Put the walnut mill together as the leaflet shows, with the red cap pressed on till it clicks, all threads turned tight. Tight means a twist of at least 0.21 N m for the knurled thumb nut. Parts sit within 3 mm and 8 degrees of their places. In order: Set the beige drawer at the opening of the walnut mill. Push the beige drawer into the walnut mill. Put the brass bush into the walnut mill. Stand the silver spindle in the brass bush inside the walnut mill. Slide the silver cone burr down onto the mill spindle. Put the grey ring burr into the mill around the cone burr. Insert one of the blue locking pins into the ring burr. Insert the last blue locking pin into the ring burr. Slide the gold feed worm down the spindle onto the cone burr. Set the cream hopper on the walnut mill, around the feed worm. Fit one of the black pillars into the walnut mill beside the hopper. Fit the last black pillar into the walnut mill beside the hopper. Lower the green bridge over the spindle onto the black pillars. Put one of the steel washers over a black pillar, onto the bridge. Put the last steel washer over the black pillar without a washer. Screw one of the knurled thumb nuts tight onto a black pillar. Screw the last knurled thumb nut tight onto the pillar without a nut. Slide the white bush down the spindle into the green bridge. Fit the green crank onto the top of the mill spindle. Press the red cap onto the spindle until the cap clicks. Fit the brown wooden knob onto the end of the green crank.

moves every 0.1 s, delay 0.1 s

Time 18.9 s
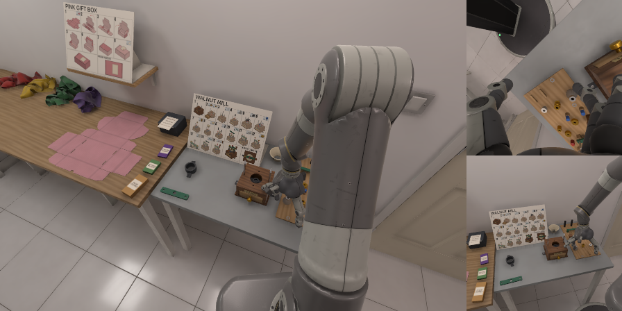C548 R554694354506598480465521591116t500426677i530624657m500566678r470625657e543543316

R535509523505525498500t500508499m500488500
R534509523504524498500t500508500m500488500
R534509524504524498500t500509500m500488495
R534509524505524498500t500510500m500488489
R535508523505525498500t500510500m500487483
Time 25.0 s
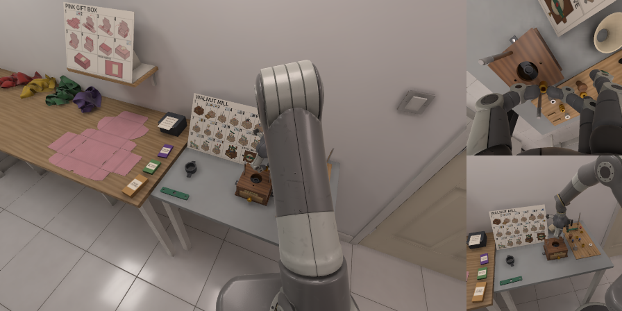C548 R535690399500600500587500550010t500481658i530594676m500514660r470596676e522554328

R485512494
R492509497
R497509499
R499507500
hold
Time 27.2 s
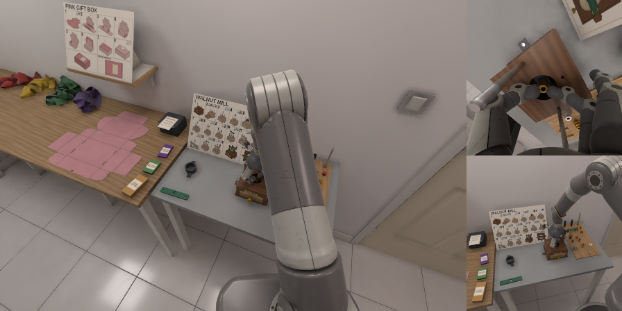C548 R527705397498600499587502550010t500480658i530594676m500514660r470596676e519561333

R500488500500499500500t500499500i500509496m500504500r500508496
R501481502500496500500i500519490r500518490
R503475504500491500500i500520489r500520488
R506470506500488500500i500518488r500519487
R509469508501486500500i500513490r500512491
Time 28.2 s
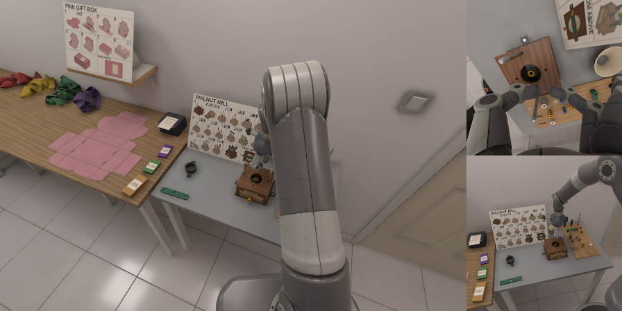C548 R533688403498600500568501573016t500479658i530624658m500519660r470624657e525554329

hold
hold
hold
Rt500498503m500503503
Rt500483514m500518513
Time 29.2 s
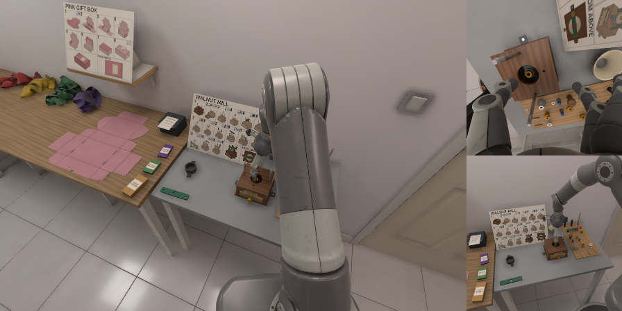C548 R534690404498600499567502575126t500427680i530624657m500576681r470625657e526556330

hold
Rt500496499
R503496500500497500500t500507499m500490500
R510490501500492500500t500511499m500487500
R518484501501487500500t500510499m500489500
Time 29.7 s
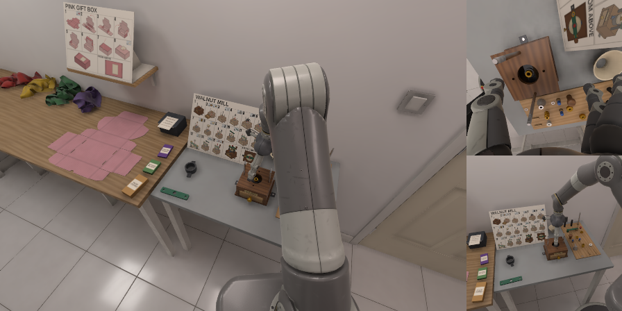C548 R534689404498600499565501576152t500410677i530624657m500588678r470625657e527555330

R524480502501482500500t500509499m500489499
R529478503501478500500t500508500m500489500
R534477505501476500500t500508500m500489500
R537480506501475500500t500507500m500488500
R540483509501474500500t500496500m500488500
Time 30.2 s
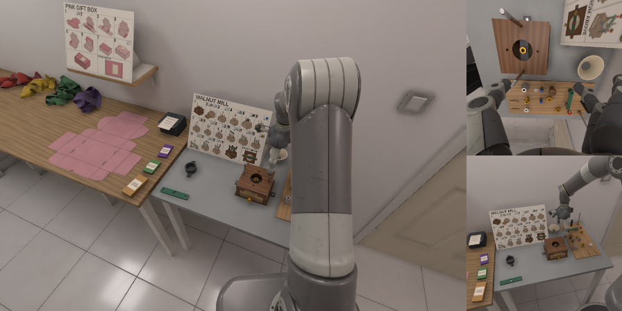C548 R548678405498600501534500594122t500423676i530624657m500568678r470625657e537551326

R541488510500474500500m500488500
R541491512501475500500m500488500
R540495513501475501500m500488500
R540499513501475500500m500488500
R541502515501476500500m500488500
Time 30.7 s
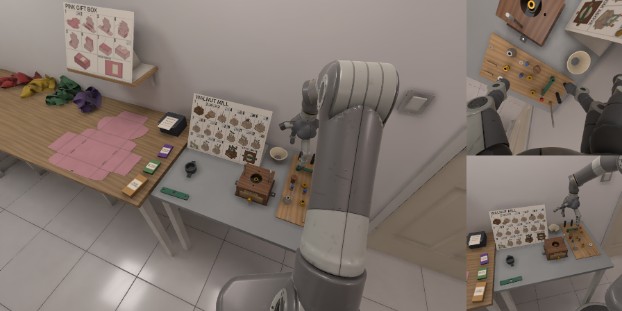C548 R570672411497600502485498599108t500419676i530624657m500550678r470625657e551553327

R540503515502477500500m500488500
R541503515502477500500m500488500
R540503515502477500500m500488500
R540504516501477500500m500488500
R540504516501477500500t500502500m500492500
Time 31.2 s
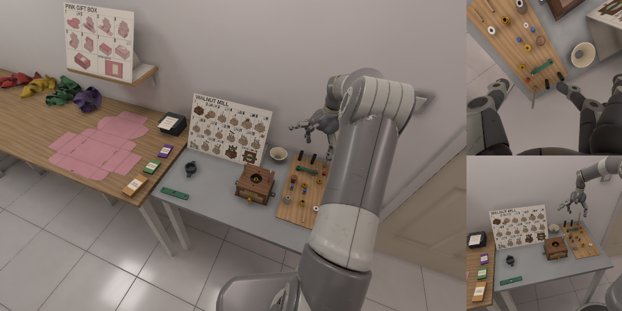C548 R593673419496600502443496582091t500418676i530624657m500533678r470625657e566564332

R540504515502477500500t500517501i500498502m500496499r500498502
R539505514502477500500t500515500i500501500m500497500r500501500
R534509512502479500500t500520500m500496500
R527514508501482499500t500519499
R518515504501487499500t500517500
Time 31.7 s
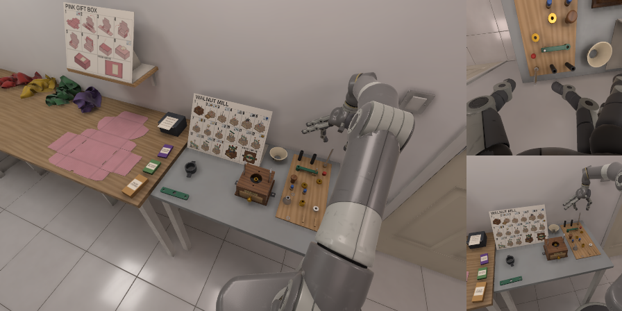C548 R614676427494600502414494550067t500433676i530625657m500524678r470625657e579583338

R508514502501494500500t500513500
R502510501t500512500
Rt500512500
R500500500t500512500
Rt500512500
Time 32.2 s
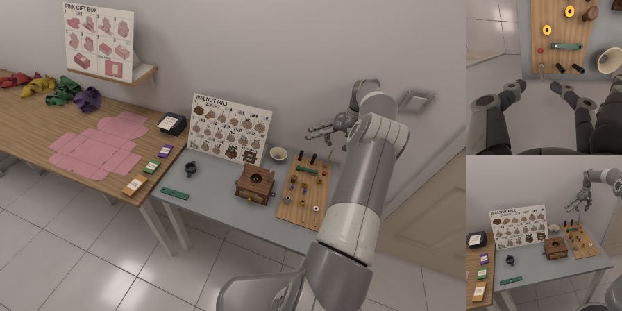C548 R619682428494600502408493539044t500454676i530625657m500522678r470624657e582590339

Rt500512500
Rt500513500
Rt500512500
Rt500502499i500498502m500495499r500499500
Rt500503498i500494505m500491497r500496504
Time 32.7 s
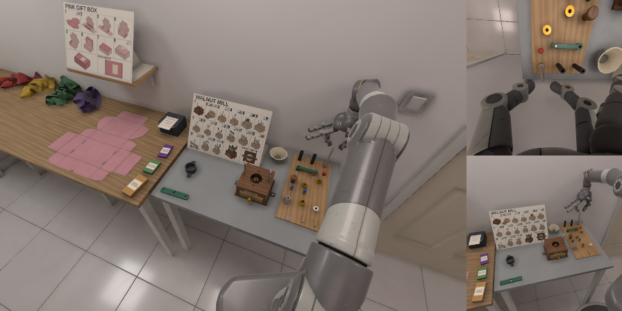C548 R619682428494600503408494539027t500471676i530625657m500522678r470624657e582590339

R500504499t500502500i500499500m500499500r500501499
R500510499500499500500t500506499i500499500m500498499r500502498
R500516499t500507499i500493505m500497499r500497502
R500518500500499499500t500499500i500503498m500503501r500502498
R499516499t500500501m500505502
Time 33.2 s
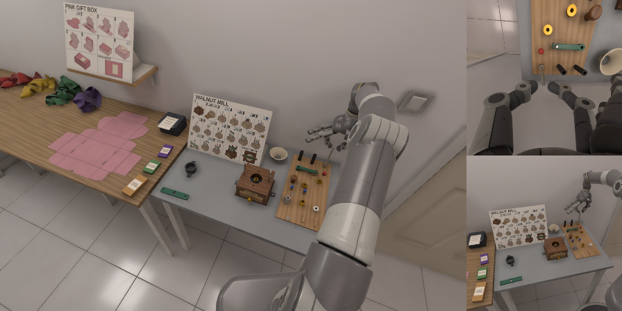C548 R619686428494600502408494539016t500476675i530621660m500516676r470622660e583591340

R499513500m500506502
R500509500
R501505500
hold
hold
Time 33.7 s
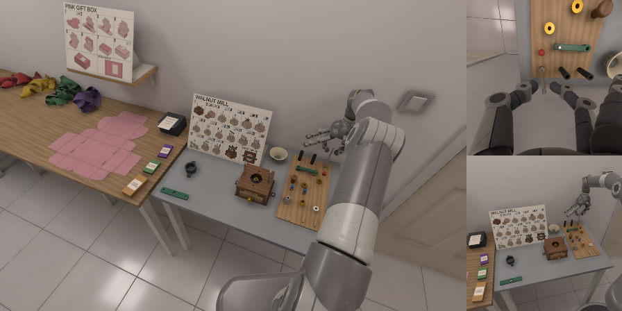C548 R619693428495600502408494538021t500476676i530625657m500521678r470624657e583594340

hold
Rt500505500m500495500
hold
Rt500505500m500495500
Rt500505500m500495500
Rt500505500m500495500
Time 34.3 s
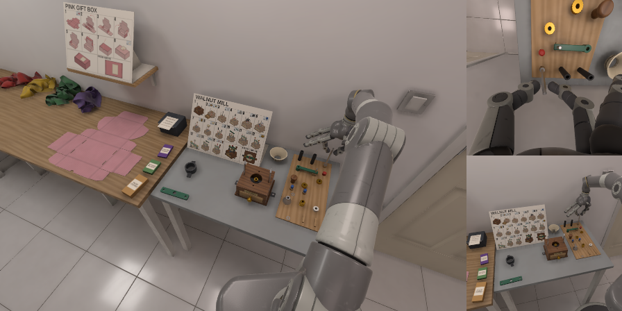C548 R619693428495600502408494538013t500480676i530625657m500517678r470624657e583594340

Rt500505500m500495500
Rt500505500m500495500
Rt500502499m500496498
Rt500506497i500497503m500490495r500496504
Rt500510495i500493506m500483492r500493506
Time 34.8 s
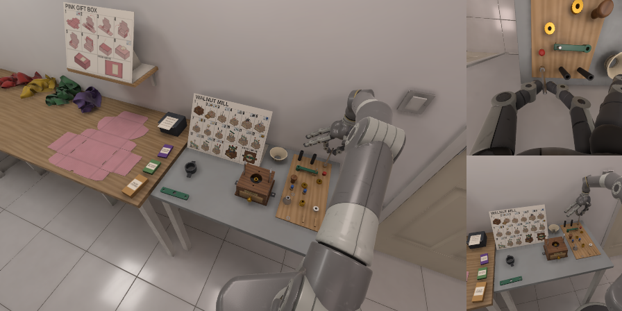C548 R619692428495600502408494538004t500485676i530625657m500513679r470624657e583594340

R499493500t500511495i500491507m500483492r500493506
R499481500i500492506m500483492r500492506
R490475497i500492506r500492506
R476476491i500492505r500492506
R462481486i500492505r500492505
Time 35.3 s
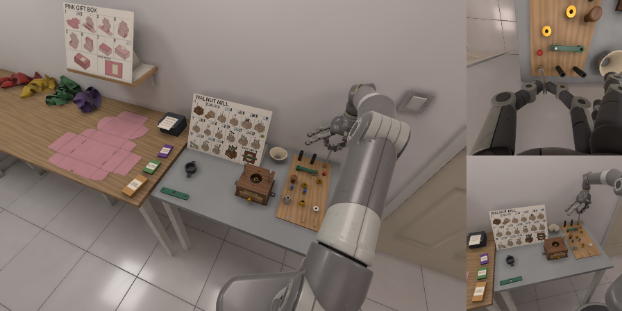C548 R616685427495600503408494538002t500486675i530613666m500511678r470613666e581589339

R454485484i500492505r500492505
R451489483i500492505r500494504
R451490483i500492505r500493504
R451490483i500493504r500495502
R451489483r500498501
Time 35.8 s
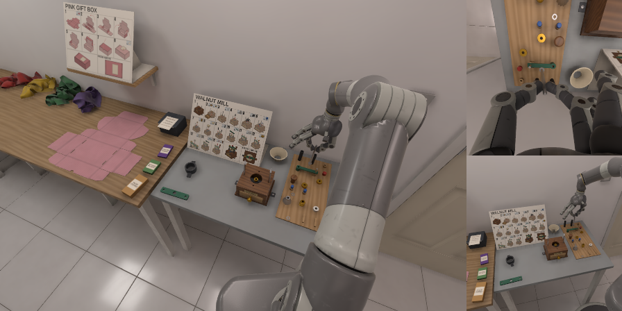C548 R590678418495600503408494538002t500486675i530601674m500511678r470602673e571566331

R451489483499500501500r500497501
R451490483r500496502
R451490483
R451490483
R452490482
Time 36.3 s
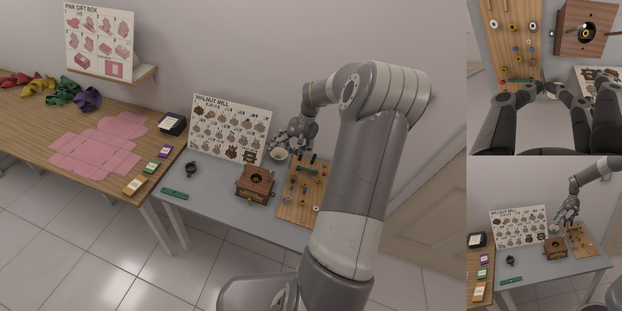C548 R563672409495600503408494538002t500486675i530598675m500511678r470597676e559553324

R452490483
R451489483
R451490483
R456493485
R464498487
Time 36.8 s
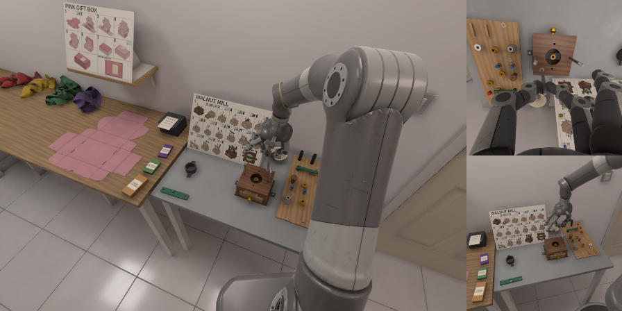C548 R536667400495600503408494538002t500486675i530598675m500511678r470597676e547544317

R476504492
R488509495
R496511498
R499510500
R500507500
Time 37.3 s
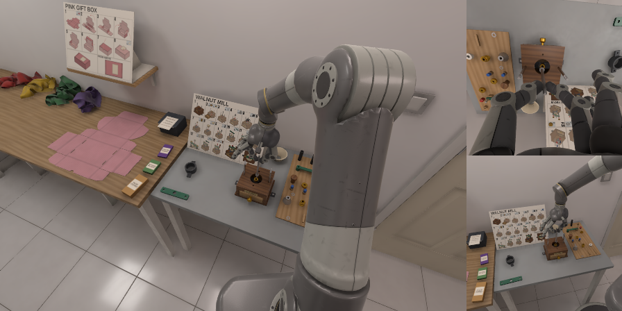C548 R527671396495600502408494538002t500486675i530598675m500511678r470597676e543543316

hold
hold
hold
R500504500501500501500
R500508500
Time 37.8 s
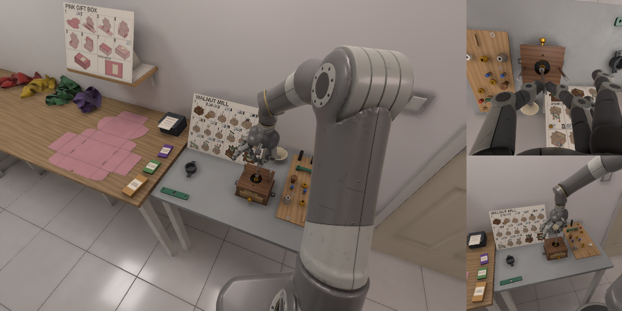C548 R527672396494600502408494538002t500486675i530598675m500511678r470597676e543543317

R500510499
R500509500
R500509500
R500508500
R500505500
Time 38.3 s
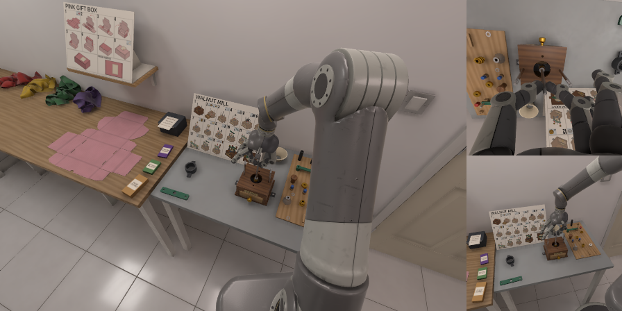C548 R527677396494600503408493538002t500486675i530598675m500511678r470597676e544545319

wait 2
R500500500t500508497i500499500m500487495r500499500
R500501500t500503499m500496498
Rt500499500i500501500m500501500r500501500
R500499499t500498500i500501500m500502500r500501500
R500492500t500496500m500503500
R501485500t500495500m500503500
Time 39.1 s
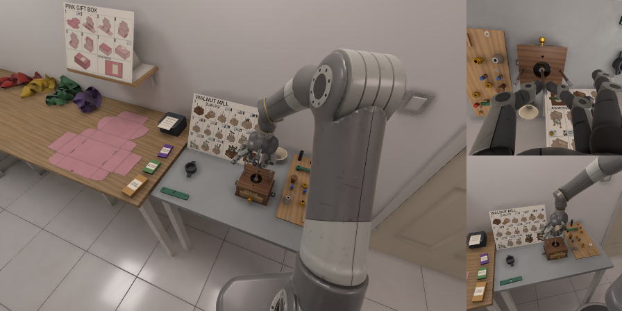C548 R527678396494600503408493538006t500484676i530598675m500514678r470597676e544546320

R505477498500498500500t500488500i500513492m500512500r500513492
R511474493500494500500t500488500i500515491m500512500r500517490
R524480485500486500500i500516490r500516490
R536493478500478500500i500514490r500516489
R538514478500474499500i500511491r500512491
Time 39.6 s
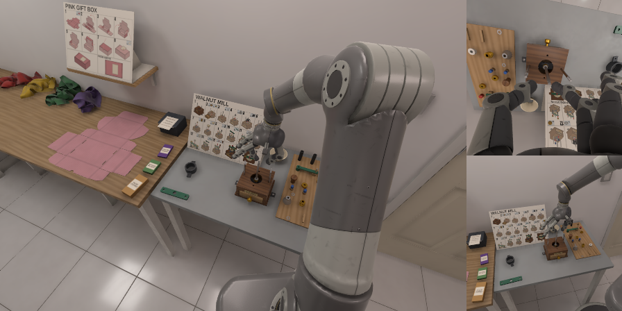C548 R532667393494600503404493527030t500472676i530612667m500526678r470612667e546540312

R533532482500473499500r500509493
R527544486499473499500i500505496
R526547488499474499500r500502498
R526548488500474499500i500505496
R525547489501475499500i500502498r500502498
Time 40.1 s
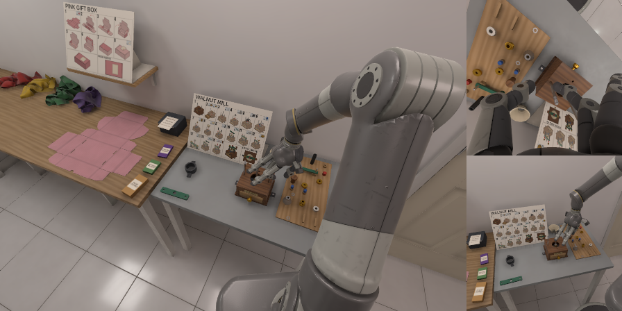C548 R550684383494600499403494477033t500470676i530623659m500527678r470623659e558545315

R522543490501477499500r500503497
R519538491500480499500i500501499
R513529494500487499500
R506519497501494499500
R501509499
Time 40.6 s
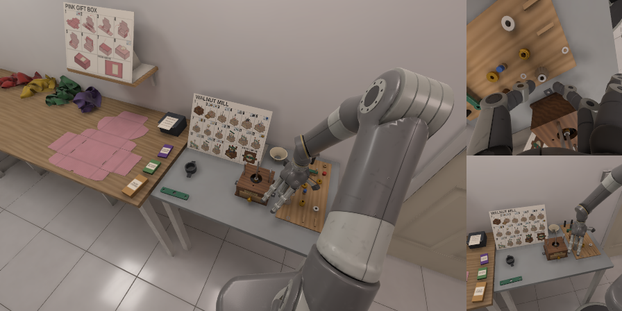C548 R561707378496600497419495441033t500470676i530623659m500527678r470622659e569556324

R500503499500499500500
hold
hold
R500505500
R501510500
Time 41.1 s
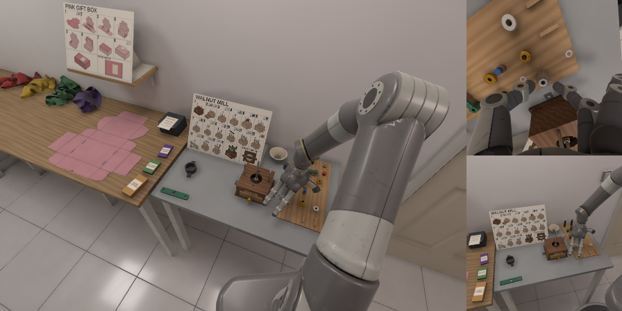C548 R561709377496600498421495439033t500470676i530623658m500527678r470622659e570558325

R501511500
R501509500
R500505500
hold
hold
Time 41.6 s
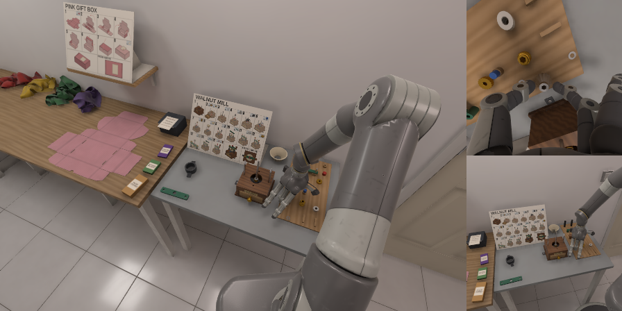C548 R562714377496600497421495439033t500470676i530623658m500527678r470622659e570561327

Rt500504500i500501499m500496500r500503498
Rt500511500m500488500
Rt500511500
Ri500502498m500493500
Rt500503499i500501499m500496498r500499501
Rt500505498i500498501m500490496r500494505
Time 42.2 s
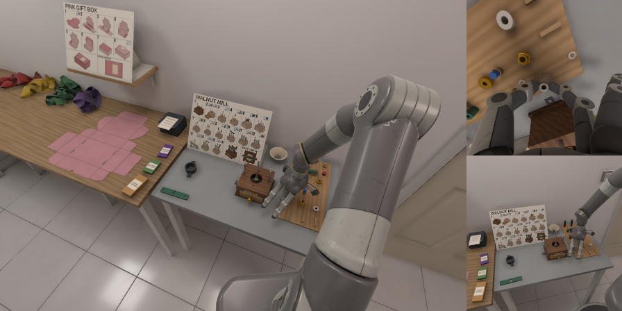C548 R562714377496600498421496439016t500479676i530622659m500519679r470624657e570561327

Rt500508496i500494505m500485493r500493506
Ri500492506r500492506
R500497500t500509497i500494505m500485495r500492506
R499487499500501499500i500495503m500486495r500492506
R498474497i500498501r500492505
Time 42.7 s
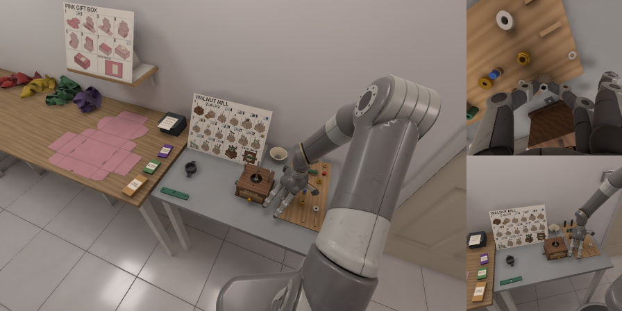C548 R562714377496600497421495439014t500479675i530611668m500517677r470615664e570561327

R497460494500501500500i500498501r500492505
R495452491i500494503r500492505
R490448495500502500500i500494504r500492505
R485448500i500494504r500492505
R478452509499502500500i500495503r500493503
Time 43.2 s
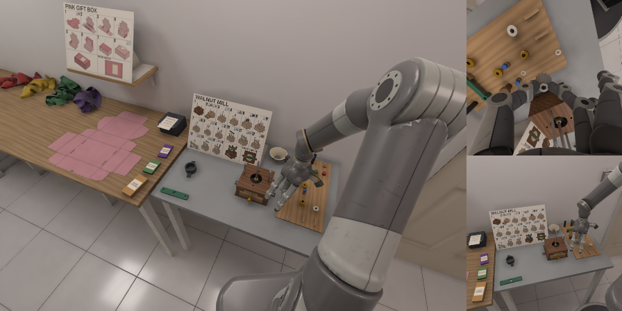C548 R559692375497600498419497441014t500479676i530605672m500517678r470604672e566546314

R473456516499503501500i500499501
R469460522
R468462523499502500500i500501499r500498501
R467463524500502500500i500505497
R468466524500502500500
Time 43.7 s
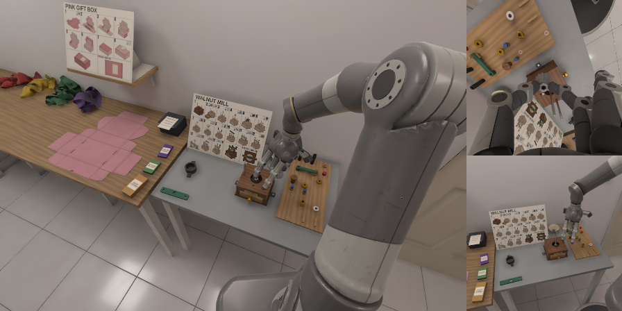C548 R544668383497600498417496445014t500479676i530602674m500517678r470596675e556539307

R469479523i500501499
R470494521500501500500i500501499
R477504515
R486507509i500498501
R495507504
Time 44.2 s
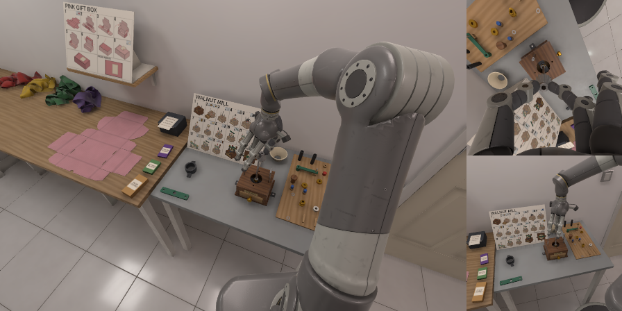C548 R528660395497600497415496447014t500479676i530606671m500517678r470595676e551542313

R499508501500501501500
R500505500i500497502
hold
hold
R500503498503500501500
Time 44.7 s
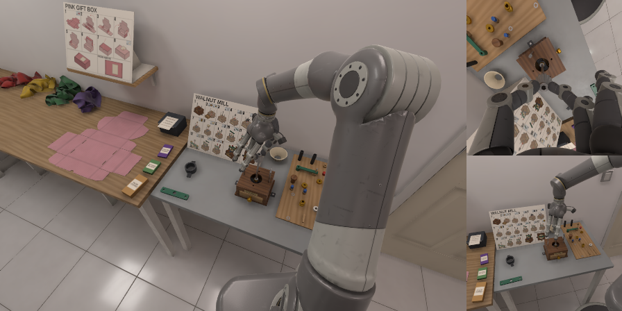C548 R527663396496600497415495448014t500479676i530602673m500517678r470595676e551543315

R501507498505500502500i500501499
R501509499504500501500
R500511500
R500513500i500498501
R500515500
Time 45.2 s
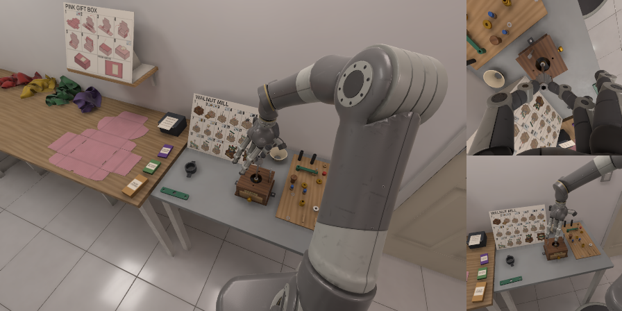C548 R527667396495600502415497448014t500479676i530603673m500517678r470595676e551543315

R500521500
R500528500
R500532500
R500533500
R500532499
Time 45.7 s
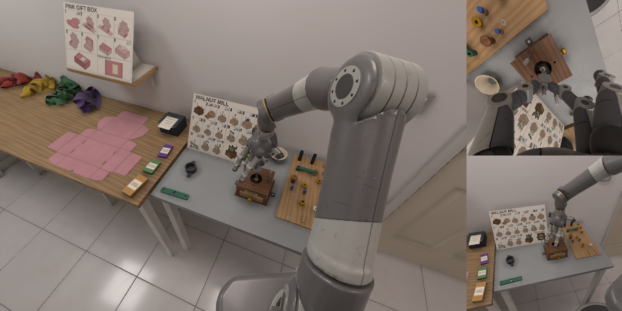C548 R527680396495600502415497448014t500479676i530601674m500517678r470595676e552548321

R500530499
R500523500
R500515500
R500507500
hold
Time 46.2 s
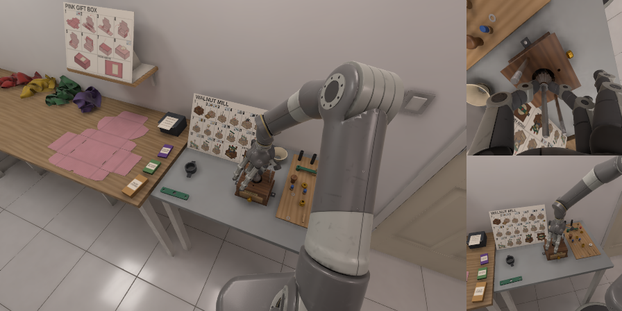C548 R527695396495600502415497448014t500479676i530600674m500517678r470595676e553555329

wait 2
R500501500t500505498i500499500m500493498
Rt500499500i500501500m500499500
Rt500498500i500501500m500501500
R500498499t500497500m500503500
R500492500t500496500i500499500m500504500
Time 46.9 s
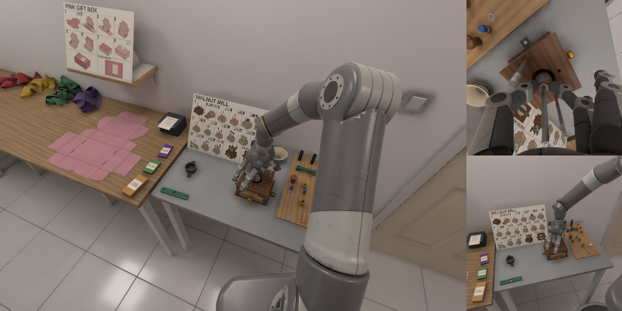C548 R527695396495600502415497448017t500477676i530602674m500518678r470595676e553555329

R499485501t500492500i500506496m500509500r500509496
R496474505500499500500t500485500i500515490m500516500r500517491
R491465509500497500500t500478500i500518487m500523500r500517490
R487457513499496500500t500481500m500520500r500516489
R483454515499495499500i500510492r500514490
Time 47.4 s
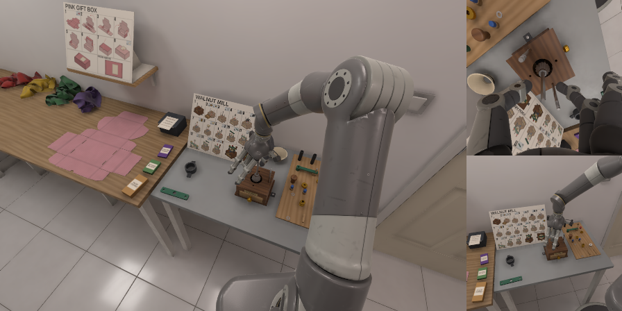C548 R524682399495600502417497445053t500461676i530615665m500538678r470611668e552551325

R475458517500495499500i500507494r500511491
R465467518499494499500i500505496r500507494
R456484518499494499500
R451501516499495499500
R449513514500495500500
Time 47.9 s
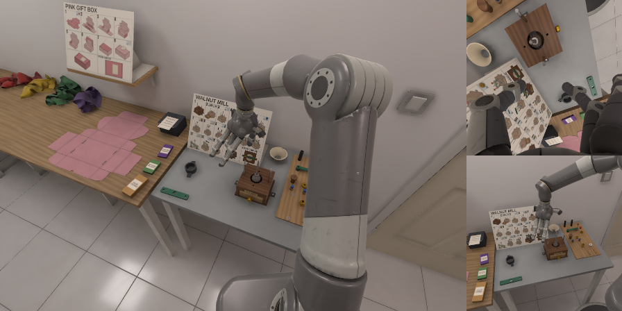C548 R506665408496600501423497437071t500452676i530624657m500546678r470624658e544550325

R451519513500495500500
R453525512500495500500
R455529513501495499500
R458532513501496499500
R459535512500496500500
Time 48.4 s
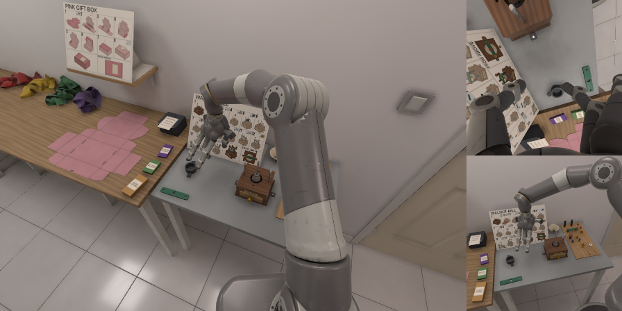C548 R480678415498600499429498430071t500452676i530624657m500546678r470624657e530565338

R461537512500495500500
R462538512501495500500
R462537512501495500500
R462536512501495500500
R464534511501496500500
